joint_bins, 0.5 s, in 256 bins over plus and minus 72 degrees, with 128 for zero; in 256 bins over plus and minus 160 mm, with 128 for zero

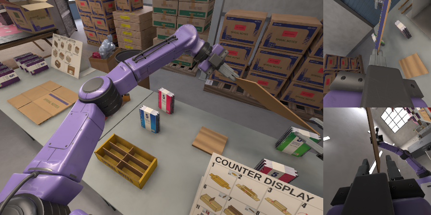R joints 88 69 77 90 47 -70 30, 572 -225 351, 28 92 27, -54 38 -75, 46. L joints 99 22 98 51 -18 -82 -96, 660 15 414, 8 -86 -50, -53 39 -75, 2. Torso joints 757. Base. Head 26 43. Camera 125 36 699, 66 32 -68, 44 -90 0

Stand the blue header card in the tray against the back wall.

128 128 128 128 128 128 128 60 128 128 128 128 128 128 128 3 128 128 128 128 128 128
